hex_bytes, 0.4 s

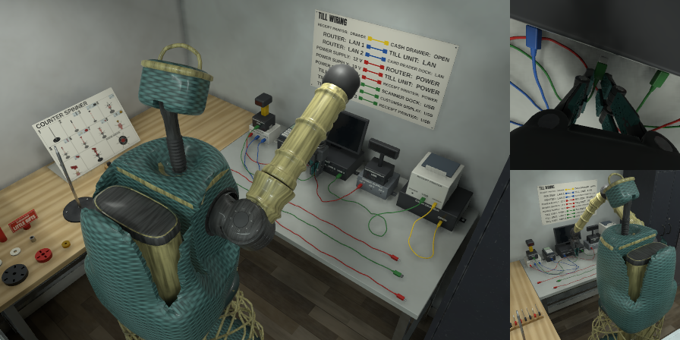R 248 1273 1473, 2 100 4, 78 1 -63, 15. Base. Camera 1314, -2 65 76, 100 3 0

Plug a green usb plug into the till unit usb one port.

8FE7F8808800800800EF8800800800
